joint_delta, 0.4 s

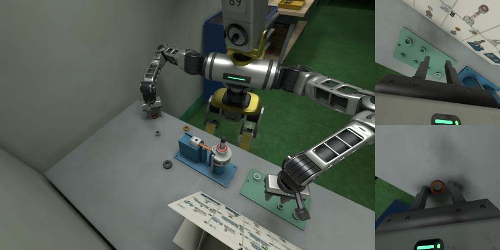R joints 106 126 -123 133 -111 82 -27, 182 -436 13, 0 0 -100, 63 -78 0, 51. L joints 110 44 -116 90 -75 79 51, 490 241 132, 0 0 -100, 16 -99 0, 39. Torso joints 349. Base. Camera 786 74 764, -60 -29 -75, -38 92 -5

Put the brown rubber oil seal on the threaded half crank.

R500500502500502502500449 B500500500
